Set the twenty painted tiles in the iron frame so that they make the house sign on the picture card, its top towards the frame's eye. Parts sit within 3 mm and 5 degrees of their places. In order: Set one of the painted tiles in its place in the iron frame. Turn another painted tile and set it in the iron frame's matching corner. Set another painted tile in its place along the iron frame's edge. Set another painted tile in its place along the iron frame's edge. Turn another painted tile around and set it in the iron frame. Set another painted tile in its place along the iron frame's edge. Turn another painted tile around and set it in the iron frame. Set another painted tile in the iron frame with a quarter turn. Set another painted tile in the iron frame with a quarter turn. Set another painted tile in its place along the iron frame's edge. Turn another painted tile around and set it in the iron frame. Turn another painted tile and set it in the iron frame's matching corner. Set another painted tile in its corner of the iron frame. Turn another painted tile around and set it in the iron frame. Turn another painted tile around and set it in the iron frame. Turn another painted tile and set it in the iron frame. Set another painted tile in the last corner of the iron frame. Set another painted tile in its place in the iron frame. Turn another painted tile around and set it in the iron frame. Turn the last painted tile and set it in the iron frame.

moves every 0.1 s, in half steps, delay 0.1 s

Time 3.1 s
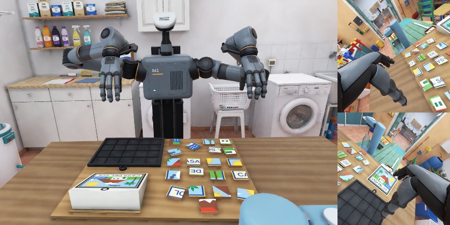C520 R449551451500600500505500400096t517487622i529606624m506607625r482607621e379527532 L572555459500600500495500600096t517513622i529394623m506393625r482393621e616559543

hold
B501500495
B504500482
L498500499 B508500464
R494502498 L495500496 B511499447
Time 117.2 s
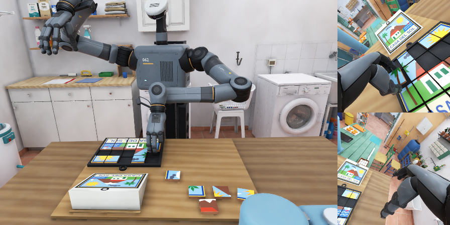C520 R404510460500600500471500404096t517487622i529606623m506607625r482607621e369505552 L480609456500599514506486599046t517485624i526422625m506422624r486457556e573560484

L500502500
hold
hold
hold
R499498502 L499508502500498503500
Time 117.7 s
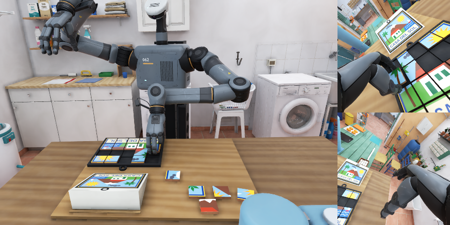C520 R404510460500600500471500404096t517487622i529606623m506607625r482607621e369505552 L480609456500599513505487599046t517485624i526422625m506422624r486457556e573560484

L497516503499498507500t502492499
L499518502500500506500
R502500501 L500516500t501494500i500503500m500503500
L500512500t500498500i500501500m500501500
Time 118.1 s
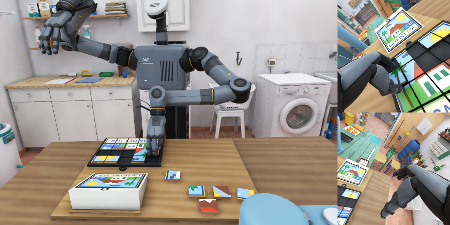C520 R404510460500600500471500404096t517487622i529606623m506607625r482607621e369505553 L479612457496599514505487599046t518485624i526422625m506422624r486457556e573561485

L500508500t499500500i500499500m500499500
Lt499501500i500499500
L500498500t499502500i500498500m500498500
L499482502t500503500i500498500m500497500
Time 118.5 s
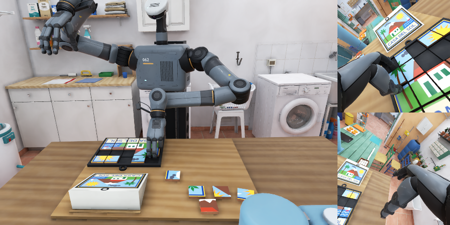C520 R404510460500600500471500404096t517487622i529606623m506607625r482607621e369505553 L479614457496599514505486599049t517486624i526421625m506421624r486457556e573562485

L503466500t500504500i500496500m500496500r500501502
L514468491r500502506
R501500498 L527478478500502500500r500503506
L544486462497504500500r500502506
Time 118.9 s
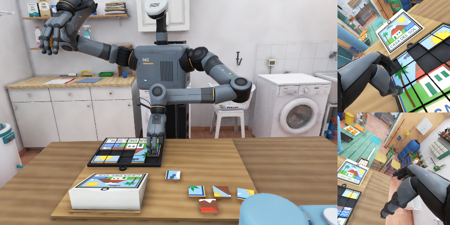C520 R404510460500600500471500404096t517487622i529606623m506607625r482607621e369505553 L481608455496599514505487599056t517490624i527417625m506417624r487459560e576559486

L563490446496506499500r500500505
L581492432496506499500r500500504e557454526
L593492422494508500500e562446533
L597494417494510500500e556448536
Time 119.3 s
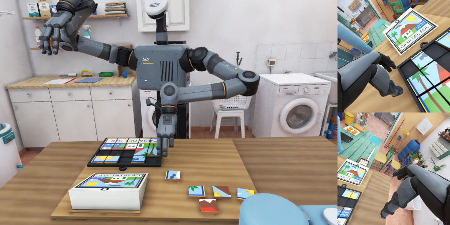C520 R404510460500600500471500404096t517487622i529606623m506607625r482607621e369506552 L495606443498599511509489599057t517490624i527417625m506417624r487460566e588549491

L597494417494508500500e545454534
L597496420494508500500e536462532
R499500502 L595498419493508499500e524464521
L595502419494508498500e517470515
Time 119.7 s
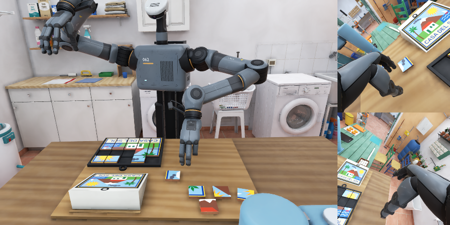C520 R404510460500600500471500404096t517487622i529606623m506607625r482607621e369505553 L516606425498600507516493598057t517490624i527417625m506417624r487460566e596540498

L597502417493510499500e512484513
L598504419494510500500e508492509
L597506420494508500500e498494496
L586506426493508499500
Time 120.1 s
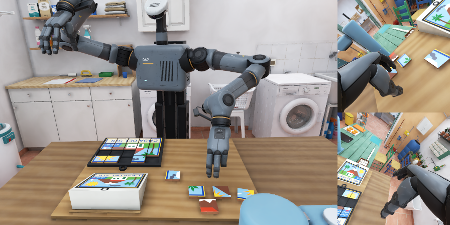C520 R404510460500600500471500404096t517487622i529606623m506607625r482607621e369505553 L537607407499600504523497597057t517490624i527417625m506417624r487460566e597537499

L574508437494506498500
L556508451496504499500
L543510463496504499500
L527514478
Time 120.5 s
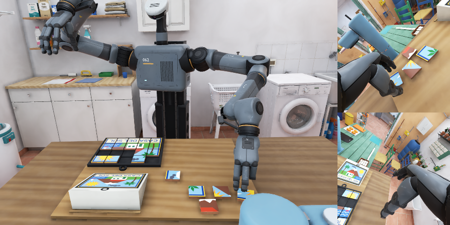C520 R404510460500600500471500404096t517487622i529606623m506607625r482607621e369505553 L552609394499600501528500596057t517490624i527417625m506417624r487460566e595539497

L515516489
L507510495
R500500500 L503506500
hold
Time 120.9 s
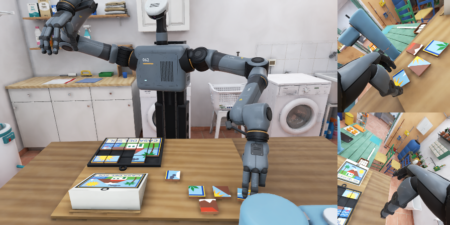C520 R404510460500600500471500404096t517487622i529606623m506607625r482607621e369505552 L555611391500600500529500596057t517490624i527417625m506417624r487460566e594541496

hold
hold
L494504500503500500500
L492508501
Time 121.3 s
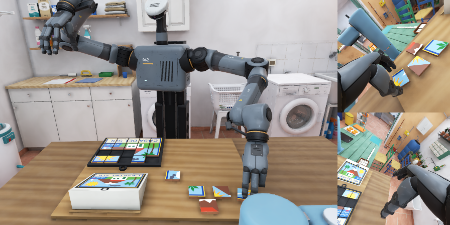C520 R404510460500600500471500404096t517487622i529606623m506607625r482607621e369505552 L555612391500600500528500596057t517490624i527417625m506417624r487460566e594541496

L492516501
L497524500t500498500i500502500m500501500
L500524500t500497500m500502500
L500520500t500499500
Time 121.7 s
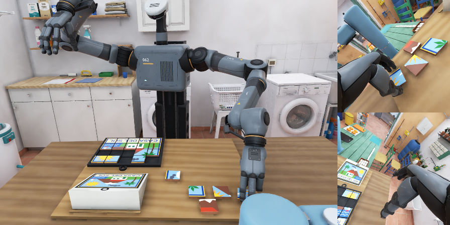C520 R404510460500600500471500404096t517487622i529606623m506607625r482607621e369505552 L554616391500600501528499596055t517489624i527418625m506418624r487460566e593543495

L500512500t500496500i500505500m500505500
Lm500505500
Li500505500m500505500
Lt500496500
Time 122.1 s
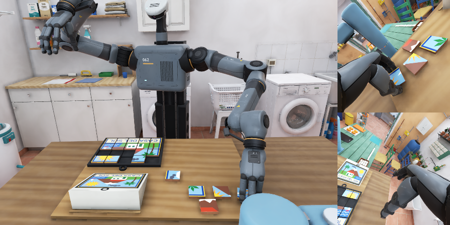C520 R404510460500600500471500404096t517487622i529606623m506607625r482607621e369505552 L553617392500600501529499596049t516488624i526422625m506423625r487460566e593544495

L500490500t501500500i500501500m500501500
L499474502500502500500t501495500i500502500m500501500r500500499
L486460507500506500500t501492499i500503499m500503499r500500497
L469458518500510500500t500492499
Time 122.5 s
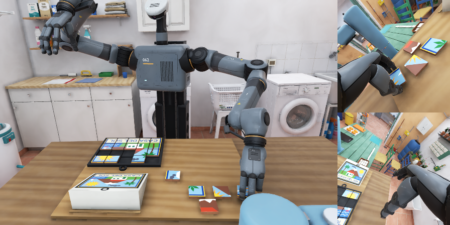C520 R405510460500600500471500404096t517487622i529606623m506607625r482607621e369506552 L553613392500600501530499595047t517487624i526423625m506423625r487460565e594542495

L445470529500516500500t500492499i500505499m500505499r500500497
L426482539500522500500r500500497
L407490548499528502500r500500497e503490503
L393492555499532502500t500492499r500500497e498496499
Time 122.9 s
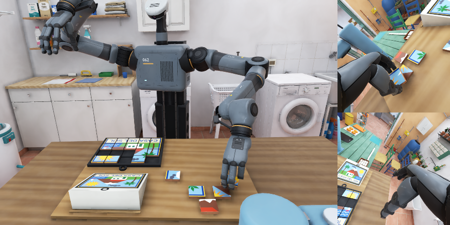C520 R404510460500600500471500404096t517487622i529606623m506607625r482607621e369506552 L537608400500600500545500589046t517486624i526424624m506424624r487460561e595539496

R499500502 L386492560499534502500e494504495
L384494563499534502500r500499497e488506487
R500500500 L385496564499534502500
L385496561499534502500
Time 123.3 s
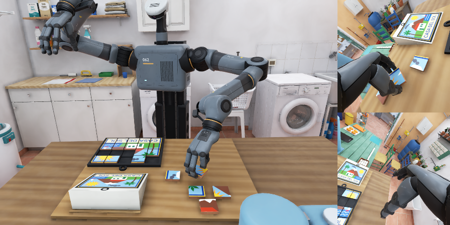C520 R404510460500600500471500404096t517487622i529606623m506607625r482607621e369506552 L509607415499600498568502573046t516486623i526424624m506424624r487459558e593541494

L386496560499534502500i500504500r500499499
L385498561500534503500
L385498561499534504500
L386498563499534504500
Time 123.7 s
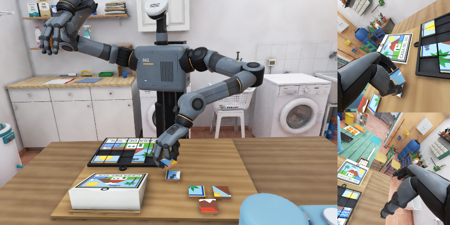C520 R404510460500600500471500404096t517487622i529606623m506607625r482607621e369506552 L488606427497600498583504556046t516486623i526424625m506424624r487458557e585546488

L386498563500534503500e445518465
L386500560499534502500
R499500502 L383502560499534502500
L385504561500534503500
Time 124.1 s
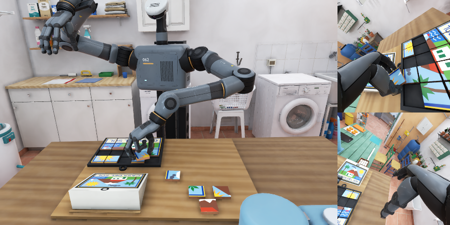C520 R404510460500600500471500404096t517487622i529606623m506607625r482607621e369505552 L459606442495600499596505529046t516486623i526424625m506424624r487458557e571551480

L385502561499534504500
R502500501 L389502560499534504500
L400504556500530503500e418508481
L412506548500526503500e424504486
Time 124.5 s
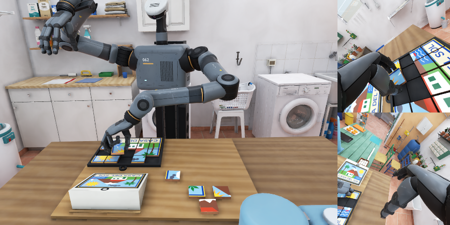C520 R404510460500600500471500404096t517487622i529606623m506607625r482607621e369505553 L439607453493600500599507508046t516486623i526424625m506424624r487458557e553555475

L432506538500520503500e440504492
L449508527500514503500
L470508516499510502500
L485510508
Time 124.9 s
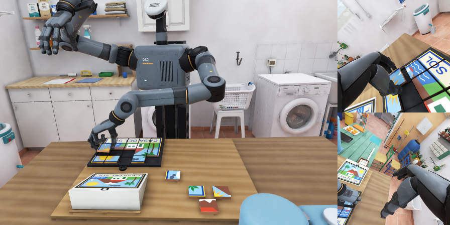C520 R404510460500600500471500404096t517487622i529606623m506607625r482607621e369505553 L427609459492600501600508496046t516486623i526424625m506424624r487458557e542556474

L495506503
L500502503502500501500
hold
hold
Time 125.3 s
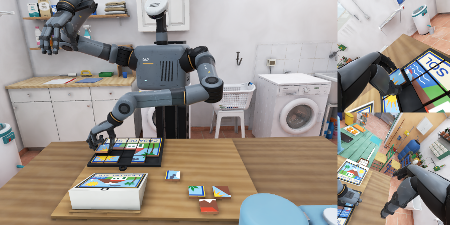C520 R404510460500600500471500404096t517487622i529606623m506607625r482607621e369505553 L426610460491600501600509495046t516486623i526424625m506424624r487458557e542556474

hold
L496502505500502500500
L495504509500506500500
L498508506
L500514500
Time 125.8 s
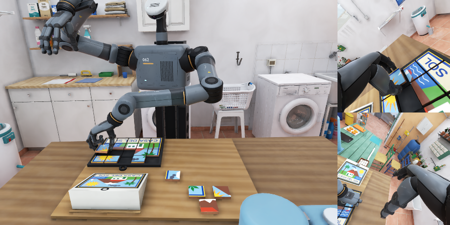C520 R404510460500600500471500404096t517487622i529606623m506607625r482607621e369505553 L426611461491600501599509493046t516486623i526424625m506424624r487458557e541557474

R500500500 L500518500
L500516500t500494500i500503500m500503500r500499499
L500510500t500498500i500501500m500501500r500499500
L500506500t500501500i500499500m500499500r500501500
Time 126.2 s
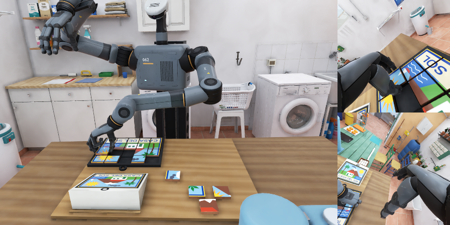C520 R404510460500600500471500404096t517487622i529606623m506607625r482607621e369505553 L426614461491600501599509493047t516487624i526424625m506424625r486458557e541558475

Lt500501500r500501501
L502500501t500502500i500498500m500498500
L502484501t500502500i500497500m500497500
L501470498t500503500i501494500m500494500r500500501
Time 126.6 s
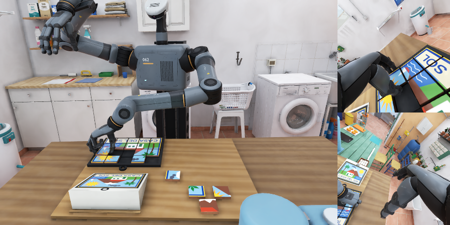C520 R404510460500600500471500404096t517487622i529606623m506607625r482607621e369505553 L426614461491600501599509493050t516489624i526422625m506422625r487458557e541558474

L511470491501500498500t500502500r500501505
L528480480t501501500r500501505
L549486466t501500500r500501506
L567488455r500500505
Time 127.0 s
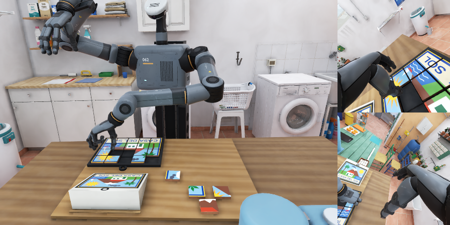C520 R404510460500600500471500404096t517487622i529606623m506607625r482607621e369505553 L430609458492600502599508493057t517491624i527417625m506417625r487459562e546555474

L584490444500498497500
R503500500 L596494433r500500502e563476504
L602496430
L603492428500500497500
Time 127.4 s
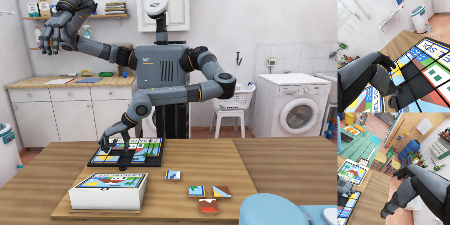C520 R404510460500600500471500404096t517487622i529606623m506607625r482607621e369505553 L449607445493600501600507493058t517491624i527416625m506417625r487460566e559551475

L603490428
R499498502 L600488428501500496500
L599492430501498496500
L602496430500498497500e527484508
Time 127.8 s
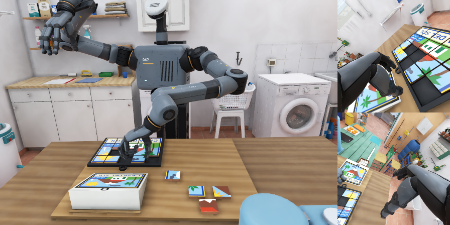C520 R404510460500600500471500404096t517487622i529606623m506607625r482607621e369505553 L471605429495600501600505493058t517491624i527416625m506417625r487460567e568549478

R500500500 L603500428498500496500
L600498428
L602506430500498497500
L600512431500498497500
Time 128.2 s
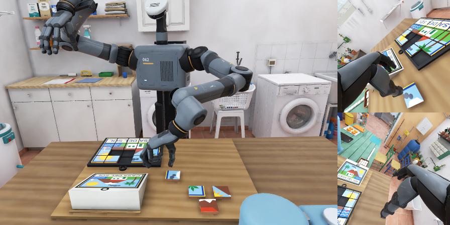C520 R404510460500600500471500404096t517487622i529606623m506607625r482607621e369505553 L493605414496600501600504494058t517491624i527416625m506417625r487460567e571547479

L591518439
L579518447498500496500e475498486
L560516457e472494486
L545512467500500497500
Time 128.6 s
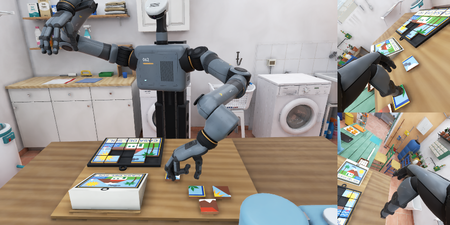C520 R404510460500600500471500404096t517487622i529606623m506607625r482607621e369505553 L512609401498600501600502494058t517491624i527416625m506417625r487460567e566547477

L526512483
L515512492
L507510495
L504506498498498499500
